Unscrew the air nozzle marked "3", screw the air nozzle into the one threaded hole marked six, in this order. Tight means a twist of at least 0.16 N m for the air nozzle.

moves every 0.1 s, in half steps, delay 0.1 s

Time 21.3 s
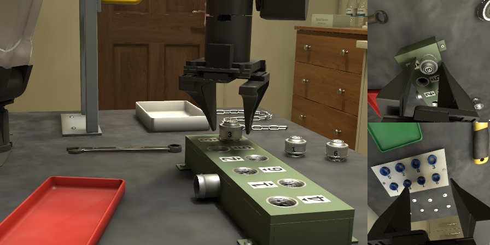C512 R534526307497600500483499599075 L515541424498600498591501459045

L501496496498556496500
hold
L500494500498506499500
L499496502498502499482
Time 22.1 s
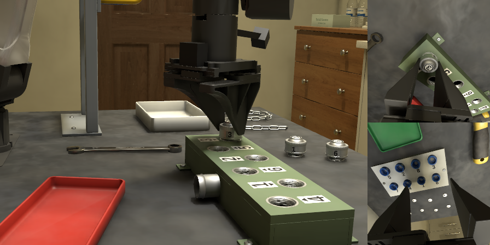C512 R534526307497600500483499599075 L515541423498600498578500438031

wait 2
L502496501498478499500
L500498500500450500500
L501500498502416501500
L502500501503392503500
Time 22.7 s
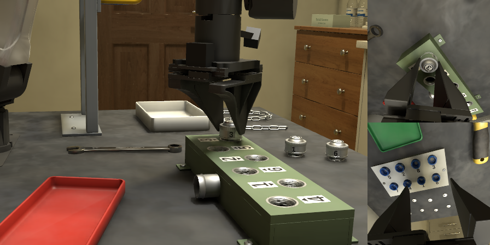C512 R534526307497600500483499598075 L514541423498600497596501472031

L501500498503380503504
L501500496503378503500
L501500496503376503500
L502500494502376504500
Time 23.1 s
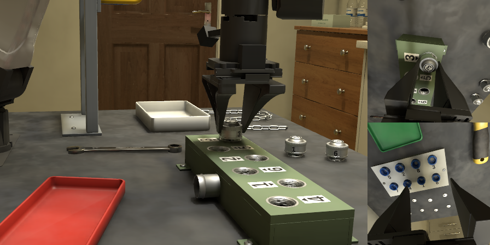C512 R534526307497600500483499599075 L514540423499600498591502542031

L502500494500376503500
L504500495502376501500
L505500497502376504500
L505500497502376504500
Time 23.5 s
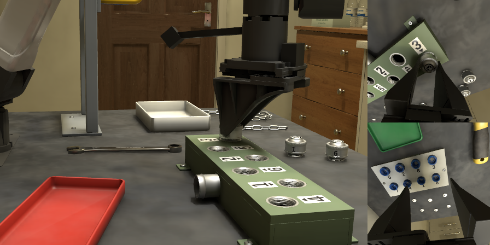C512 R534526307497600500483499599075 L515540423499600497530503595031

L505500497502378504500
L507500498500378503500
L506500500500378503500
L506500500502374501500
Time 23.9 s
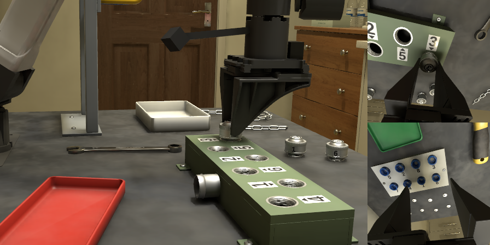C512 R534526307497600500483499599075 L515540422498600497442501581031

L506500500502374501500
L504500501502376501500
L504500501502376501500
L503500503502378501500
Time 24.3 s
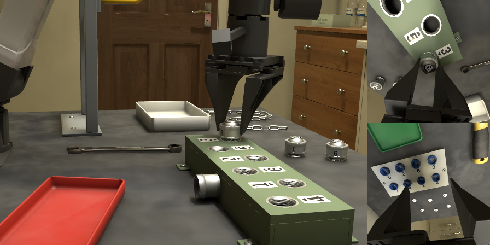C512 R534526307497600500483499599075 L516540423498600497401498512031

L503500503502390501500
L503500503503410500500
L503500505501442498500
L502500504501472498500
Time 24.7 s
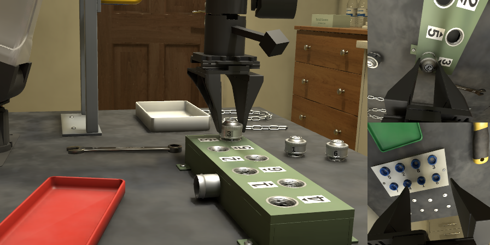C512 R534526307497600500483499598075 L516540423498600496407497462031

hold
hold
L503500503503498497514
hold
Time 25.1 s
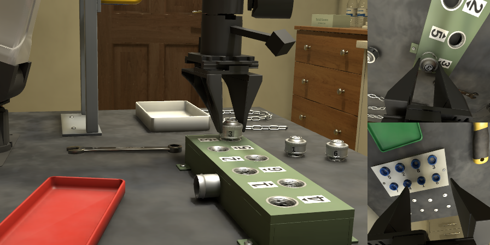C512 R534526307497600500483499599075 L516540423498600496408497460038

hold
hold
L502496501501508498500
L502496501500534497500
L504494498500566497500
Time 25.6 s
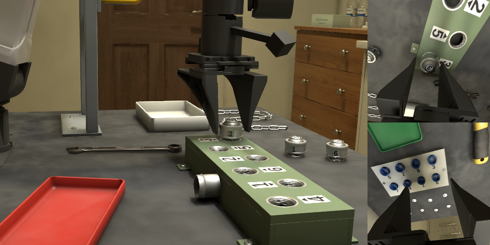C512 R534526307497600500483499599075 L515540423498600497407497463045

L507496498501594496500
L504500501500612497500
L500502503500618497500
L499504502500620497500
